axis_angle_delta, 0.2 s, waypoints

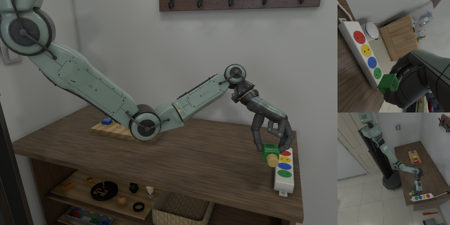R 745 -149 928, -23 -44 -87, 88 -47 0, 39, tips 21 27 148, 31 85 150, 9 85 149, -14 51 68. Base. Camera 223 -778 1347, 26 90 -36, 96 -29 -3

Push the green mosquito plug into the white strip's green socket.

position: 2.0 -1.2 -0.4; rotation: -0.04 -0.05 -1.00 7.5; gripper: 2.4; thumb: 0.5 4.3 -1.6; index: -0.3 -2.4 -0.7; middle: -0.1 -2.1 -0.8; ring: 0.0 0.0 0.0
base: 0.0 0.0 0.0
